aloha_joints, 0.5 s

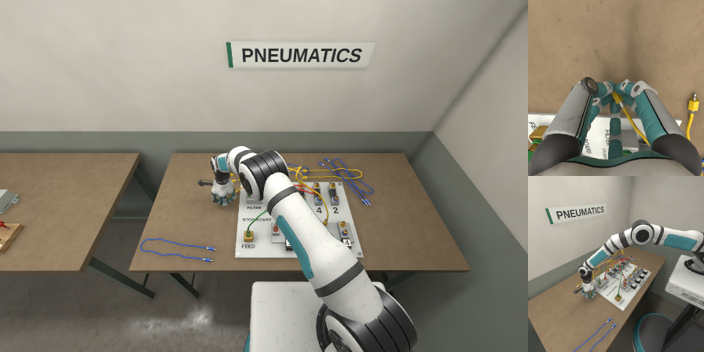R joints -33 71 62 9 47 81, 608 386 33, -7 10 -99, 57 -81 -12, 16, tips 0 -14 146, 11 -2 146, 10 12 145, -12 13 145, -13 -3 146. Torso joints 842. Base. Camera 20 190 933, 64 0 -77, 0 -100 0
[-0.568, 1.246, 1.082, 0.163, 0.823, 1.417, 0.10, 0.000, -0.014, 0.146, 0.011, -0.002, 0.146, 0.010, 0.012, 0.145, -0.012, 0.013, 0.145, -0.013, -0.003, 0.146, 0.842, 0.000, 0.000, 0.000]

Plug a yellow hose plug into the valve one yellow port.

[-0.568, 1.205, 1.109, 0.161, 0.836, 1.421, 0.10, 0.000, 0.012, 0.127, -0.024, 0.005, 0.116, -0.014, -0.013, 0.118, 0.013, -0.012, 0.118, 0.024, 0.003, 0.115, 0.842, 0.000, 0.000, 0.000]
